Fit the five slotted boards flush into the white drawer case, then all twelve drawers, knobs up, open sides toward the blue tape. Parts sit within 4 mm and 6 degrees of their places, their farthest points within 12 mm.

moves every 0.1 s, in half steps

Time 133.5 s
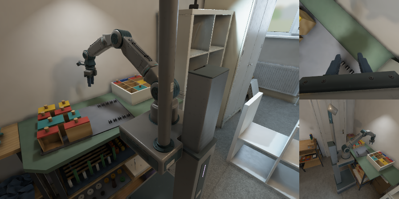C528 R380610524484599500503500600042e458524478

R432502414498450501500
R433500415498452501500
R433500413500452500500
R432500411500452500500
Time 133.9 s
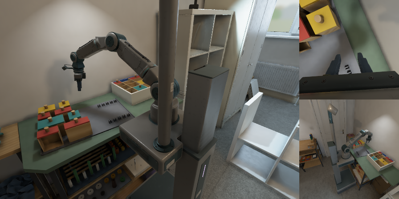C528 R366610505485599494467501594042e451528473

R428500409500460500500
R429502411501470502500
R439508421501482502500
R451512437
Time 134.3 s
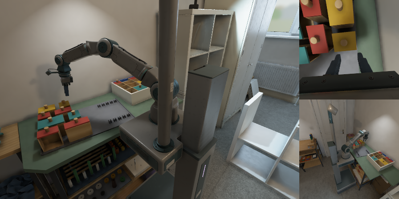C528 R352611486486599491446500584042e441534466

R469516461
R485516479
R495510494
R499504498
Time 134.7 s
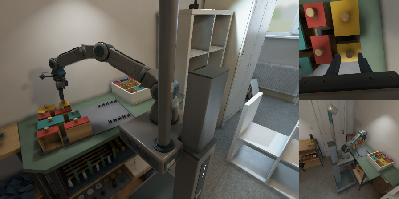C528 R347614480486599491446500584042e438538463

hold
hold
R500510500
R497524500
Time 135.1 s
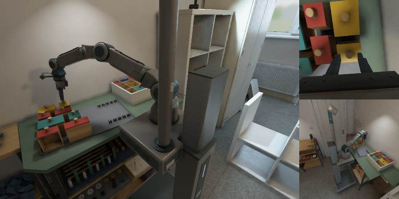C528 R347615480486599491446500584042e438538463

R497538500
R500542500498500501492
R503534500
R503522500500500500500
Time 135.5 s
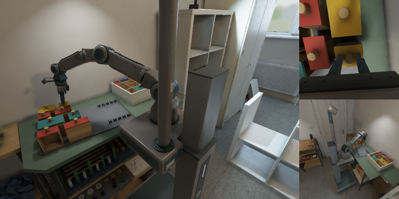C528 R347622480486598490446500584034e437541464

R500512500
hold
hold
R500498500500500500466
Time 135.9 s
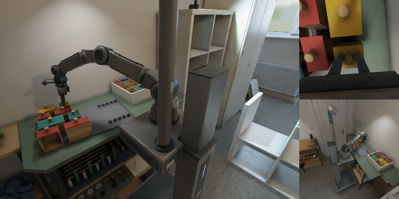C528 R347624480486599491446500584034e436542464

hold
hold
hold
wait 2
R502484499
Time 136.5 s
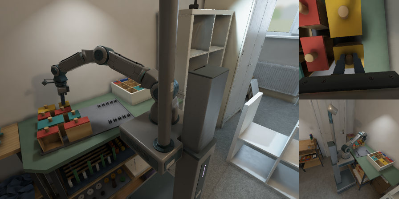C528 R347624480486599491446500584019e436542464

R503466500
R512444509
R527430520
R553424538500510500500
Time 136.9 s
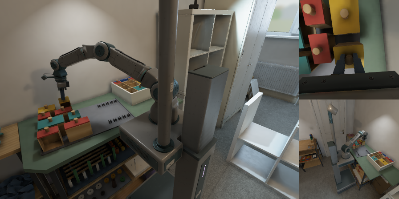C528 R348616481486599491446500584019e440536464

R575428554500524500500
R579444556500540500500
R571462552499552498500
R560476545499558498500
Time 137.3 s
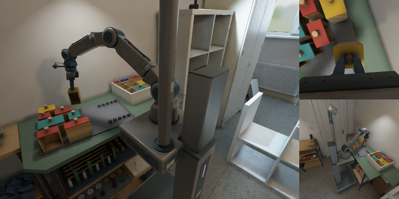C528 R365602493484599495470500595019e452519467

R554482543500560500500
R554486540500560500500
R553488538502560499500
R550492538502560499500
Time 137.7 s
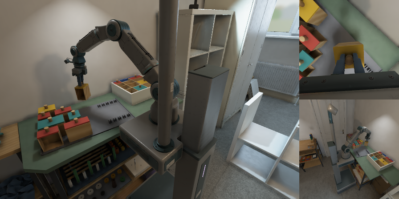C528 R376599502484599502515500599019e459511464

R550494538500560500500
R553494538500560500500
R554496537500562500500
R553496535500562497500
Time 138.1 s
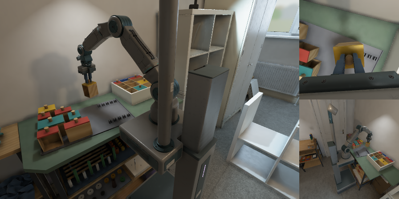C528 R387598510486599509557501582019e463506461

R552496537500560497500
R552494537500560500500
R553494535500560500500
R553492535500560500500
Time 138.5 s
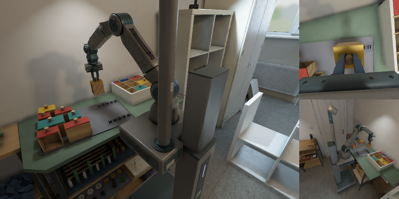C528 R398597518492599513587500549019e464504459

R553492535500560500500
R553492535500560500500
R553492535500560500500
R553492535500560500500
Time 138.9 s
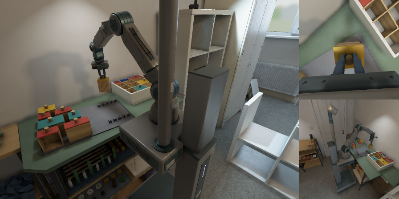C528 R410596526499599515600500506019e465503458

R555492534500560500500
R555492534500560500500
R553492535500562500500
R554492537500562500500
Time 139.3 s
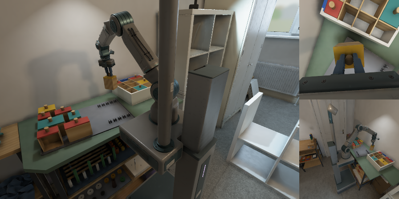C528 R421594534505599513592500461019e465504459

R560492538500558500500
R570492545500554500500
R580496551500546500500
R577506550500530500500
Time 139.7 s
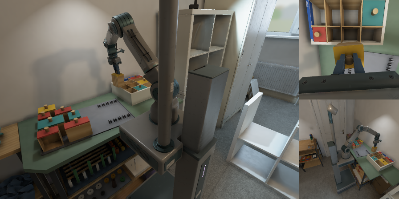C528 R436593543510599509569500428019e466505464

R565514544502514499500
R543518528
R522518513
R509512506
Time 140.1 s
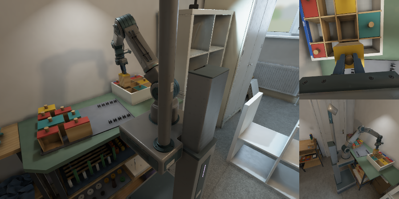C528 R446597550511599509565500424019e468507468

hold
hold
hold
hold
R499510498
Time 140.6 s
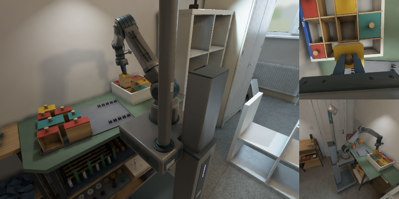C528 R446598550511599509565500424019e468507469

R499520498497500500500
R500524500
R501522502
R502526499
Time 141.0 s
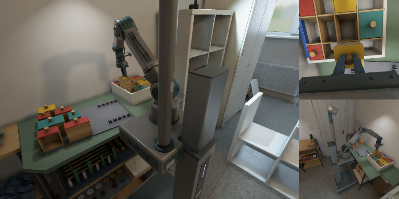C528 R446603550512599508565499424019e467509470

R499530498
R500536500
R500542500
R500550500
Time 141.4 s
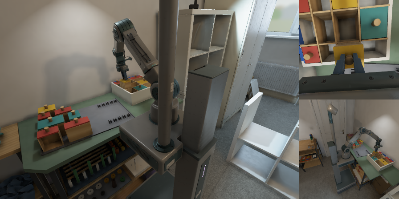C528 R446611550512599508565499424019e465512472

R500554500
R500554500
R500550500
R500540500
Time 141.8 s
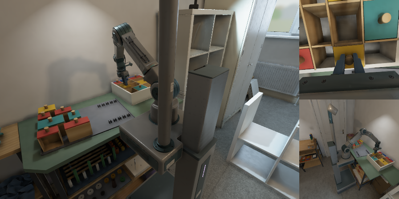C528 R446623550512599508565499424019e463517475

R500528500
R502516499
R500510497
hold
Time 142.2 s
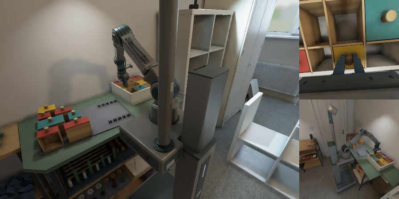C528 R446626550511599508565499424019e462518477

hold
hold
R500502500500500500523
hold
hold
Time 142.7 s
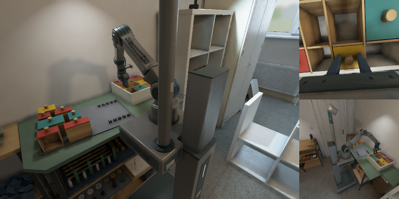C528 R446626550511599508565499424039e462519476

hold
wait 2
R500482500
R499464498
R491446487
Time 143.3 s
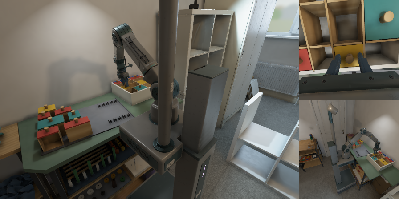C528 R445624550511599508565499424042e462517475

R480440470
R462448441500494500500
R445464419498486501500
R436482406497474502500
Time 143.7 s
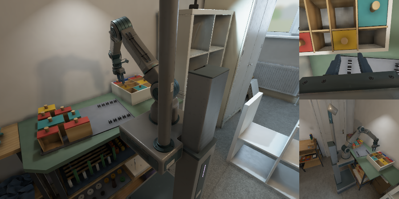C528 R438612538510599509569499427042e463508465

R436494406497462502500
R439500406497454502500
R440500408495452504500
R438500409495450504500
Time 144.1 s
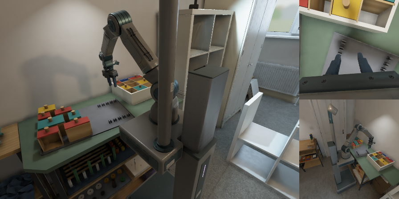C528 R425611518505599509588500452042e464502455

R438502409494450502500
R438502409494450502500
R441502409494450502500
R440500408496452501500
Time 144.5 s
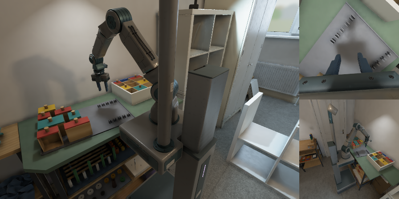C528 R412611498501600507599500488042e464500448

R440500408496452501500
R440500408494450499500
R441500409493450500500
R442500408494450499500
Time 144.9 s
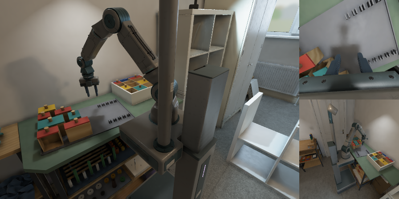C528 R399611478499600503597500525042e461500444

R440500405494452499500
R438500402494462499500
R437502405497472500500
R446508416500482500500
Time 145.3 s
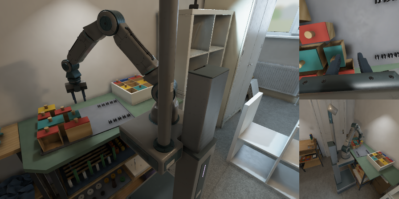C528 R386611457499600500585501552042e456503438

R457512432
R474516457
R485516479498500501500
R495512494
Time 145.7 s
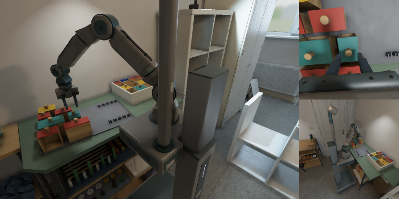C528 R380614447499600500583501555042e451506434

hold
hold
hold
R500512500
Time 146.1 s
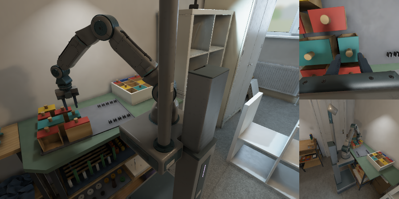C528 R380615446499600499583501555042e451506434

R500524500
R500536500
R500542500500500500492
R500536500
